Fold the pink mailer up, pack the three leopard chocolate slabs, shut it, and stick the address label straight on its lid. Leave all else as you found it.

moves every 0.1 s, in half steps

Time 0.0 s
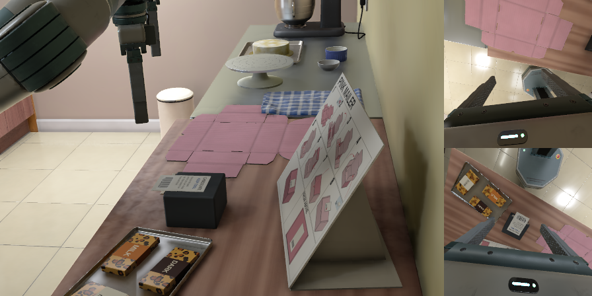C522 R455592530500600500483500598128e436540449 L449588648500600500518500402128e381535698

R498498499 L498498499
B501502500
B505509501
B511518502
B516527502
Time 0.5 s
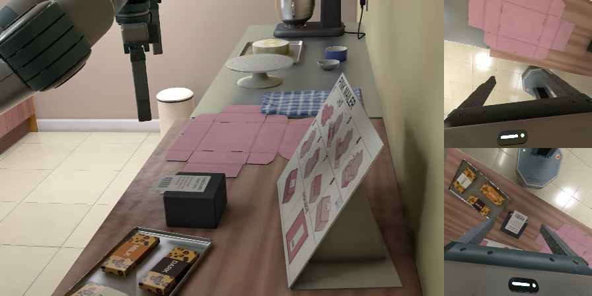C522 R457592535500600500482500598128e438540453 L451588653500600500518500402128e383535702

B521534503
B525542504
B529548504
B532553504
R496498502 B534557505
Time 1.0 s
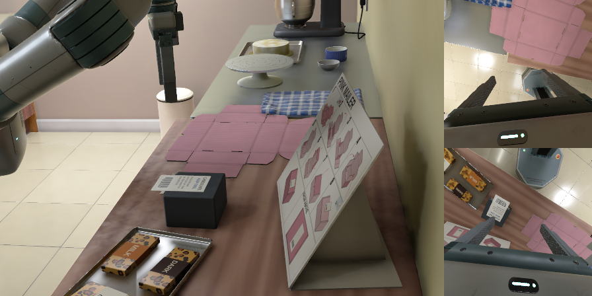C522 R467592564500600500481500598128e448540479 L460588682500600500519500402128e390535727

B535560506
B536561506
B536560506
L496498499 B535558505
B533556505
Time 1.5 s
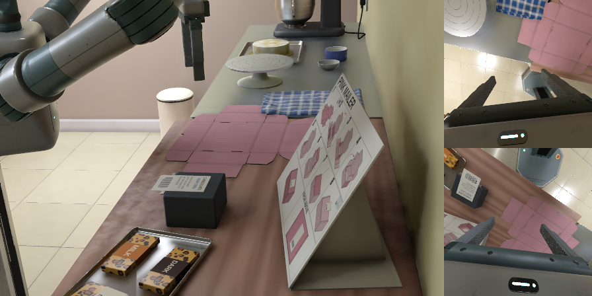C522 R480592602500600500479500598128e463540516 L470588719500600500521500402128e399535763

B531552505
B527546504
B523539503
B519532503
B515523502
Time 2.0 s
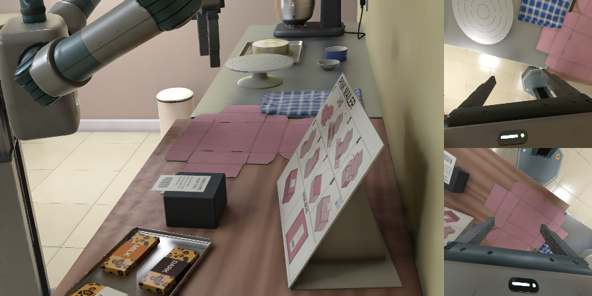C522 R488592627500600500478500597128e472540543 L476588745500600500523500403128e405535789

B509514501
B504506501
hold
hold
hold
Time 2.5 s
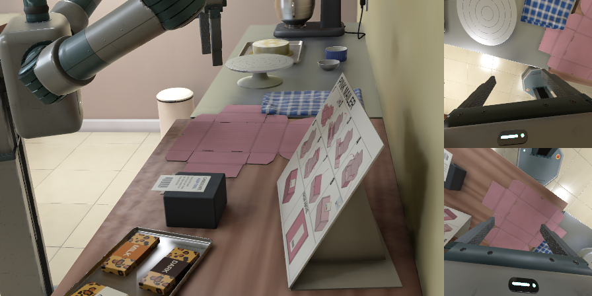C522 R488592629500600500477500597128e474540547 L477588747500600500523500403128e406535793

hold
hold
hold
hold
hold
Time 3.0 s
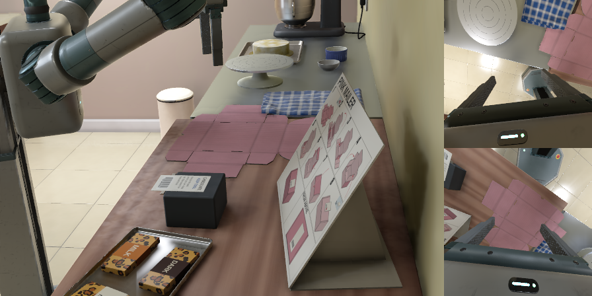C522 R489592630500600500477500597128e474540548 L477588747500600500523500403128e407535793

R540520491500534500500 L524514460493496497500
R585542487499570502500 L551530421486492491500
R623562481499600502500e521526512 L575544388480488489500e568512467
R640568477499610502500e523526519 L585550373477488487460e573514461
R641570475497614500500e524526524 L584550370474488487460e574516459
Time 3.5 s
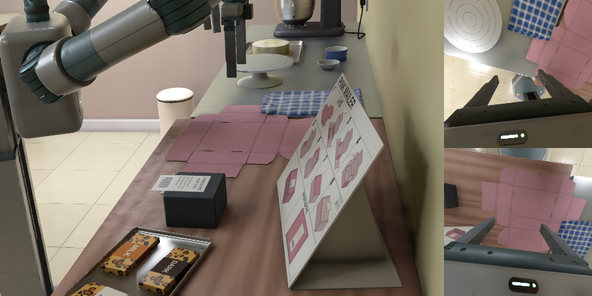C522 R507601627498600499527501596128e477543549 L488595731505599490528489405096e415536789

R638568475497614500500e529528531 L580548369476488486460e574522459
R638568475496616499500e533530539 L582548370474486484460e574524457
R640570477496616499500e536532547 L584548370474486484460e576528454
R643570476496616499500e537536556 L584550370473486486460e576532451
R643570476498616499500e541540564 L584550370474486484469e576536448
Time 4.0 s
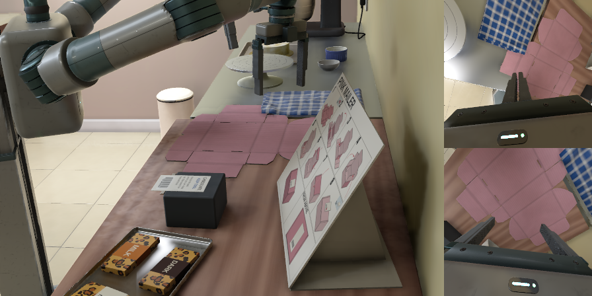C522 R535615623495600499587504549128e483549556 L505605706515596475535471411000e429540781

R643570476498614499500e542544575 L584550370476486486500e575538445
R638570478497612497500 L584548370476486486500e573538441
R627580479497594497500 L584548370474488484500e576546438
R616594481497572497500 L583548372474488484500e573546435
R601612484498544499500 L583550372474486484500e571550431
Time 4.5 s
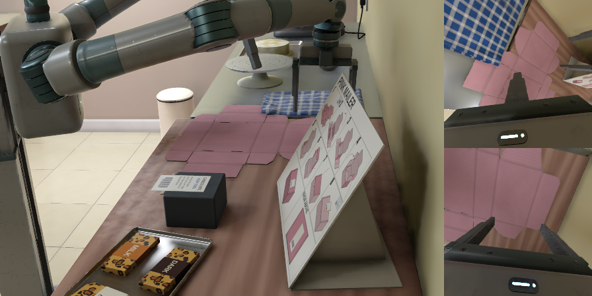C522 R561631619495600501599506485128e491558571 L522615680527589462539454420000e443547769

R585620487 L586550371474486484500e569550424
R556592491 L586550371474486484500
R529554495 L585552373476488486500
L576566381480490489500
L568584393
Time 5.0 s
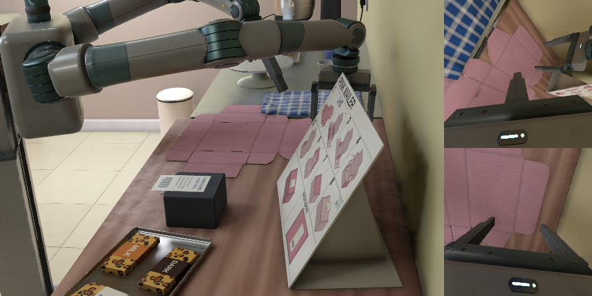C522 R570645617495600501598505479128e495571581 L537625658536580452541440431000e456557753

R496498502500500497500 L562602404492496494500
L558608413
L542582439e536566426
L522548466
R494496501
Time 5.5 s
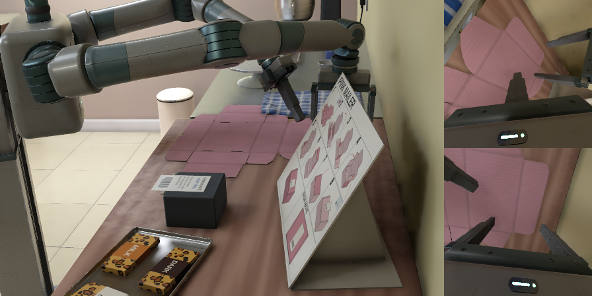C522 R571645617496600501598504479128e495571581 L548643642538578450541437434000e465570738

hold
hold
hold
hold
hold
R495496503 L496496502
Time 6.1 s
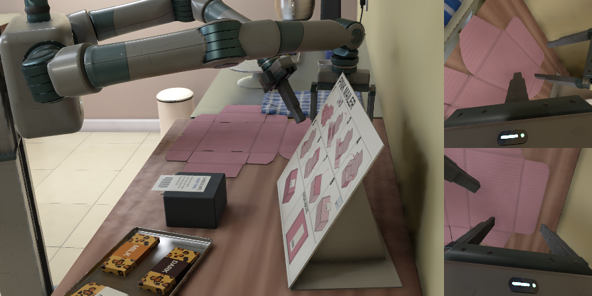C522 R570645617496600501598504479128e495571581 L548643642539578450541437434000e465570737

R493494502 L495494503
R493494502
hold
hold
hold
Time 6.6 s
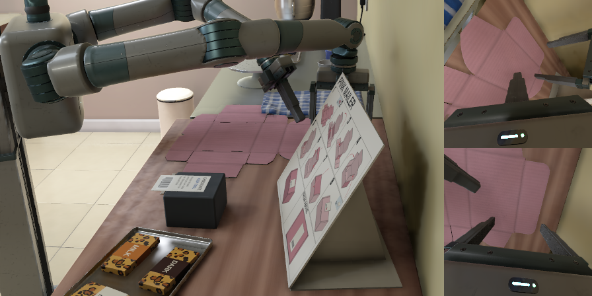C522 R570645617496600501598504479128e495570580 L548643642539578450541437434000e465570737

R497506500 L499524502
R497516500 L500550500
R497524500 L500562500
R499528502 L500554500
R499526502 L497544500
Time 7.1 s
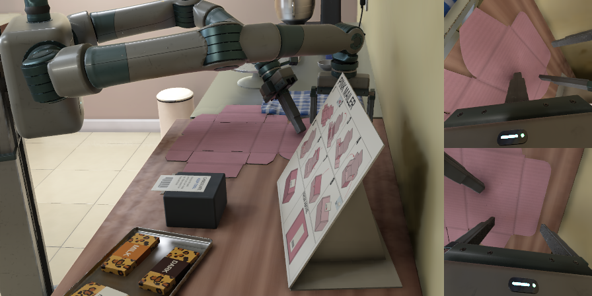C522 R570649617496600501598504479128e495572580 L548652642539578450541437434000e466575737

R497524500 L497534500
R497516500 L496528502
hold
L496526502503500503500
hold
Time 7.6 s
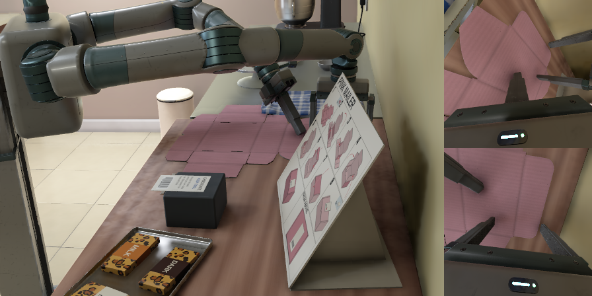C522 R570652617496600501598504479128e496574581 L548653642540576449540436434000e466577737

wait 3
R500500500
hold
R501500498
R500500500
R500500500
hold
hold
R500506500
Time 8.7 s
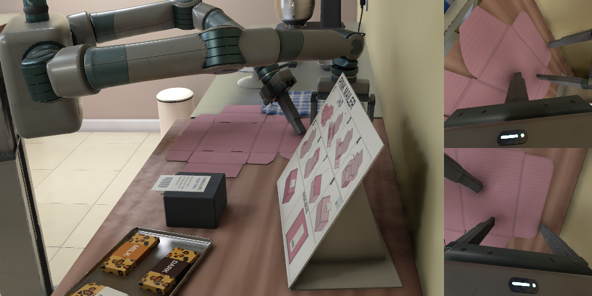C522 R570652617496600501598504479128e496575581 L548653642540576449540436434000e466577737

R500514500
hold
R499508502
R489502504
R481502505
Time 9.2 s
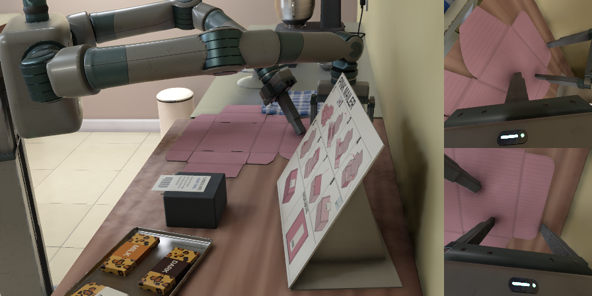C522 R570653617496600501598504479128e496576581 L548653642540576449540436434000e466577737

R472502506
R469500506
R471492507
R472480509
R473468511
